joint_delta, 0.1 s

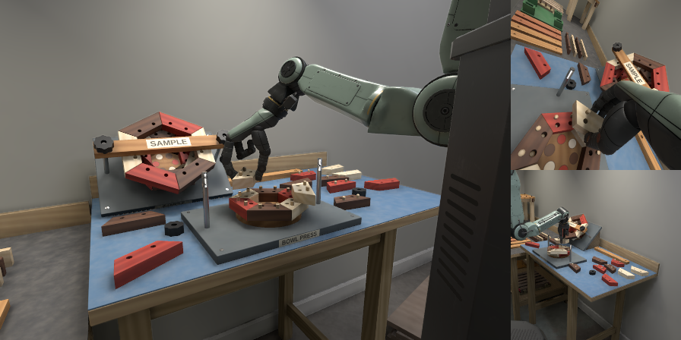R joints -46 0 109 24 -81 -42, 325 391 117, 1 -1 -100, 0 100 -1, 38, tips 20 27 148, 31 84 150, 8 84 149, -13 52 68. Torso joints 765. Base. Camera -355 251 281, 96 17 -22, 17 -99 -1

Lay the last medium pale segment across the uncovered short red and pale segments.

R480515466530497456485t504540487i497479494m499481493r500499500
